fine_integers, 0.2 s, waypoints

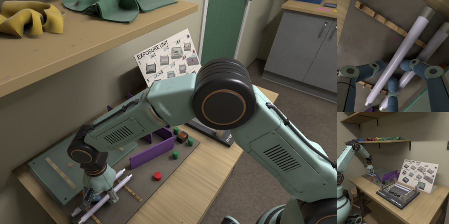R 475 256 29, 0 0 -100, 100 -4 0, 32, tips 0 -24 146, 21 12 146, -21 12 146. Base. Camera 116 413 690, 44 -61 -66, -80 -60 2
47465,25607,2903,-22638,-21748,-4,3202,0,-2427,14644,2073,1192,14642,-2066,1190,14632,0,0,0

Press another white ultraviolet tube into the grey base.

47500,25625,2864,-22539,-21848,-15,3009,0,-2168,14642,1885,1104,14648,-1878,1102,14637,-46,34,-2
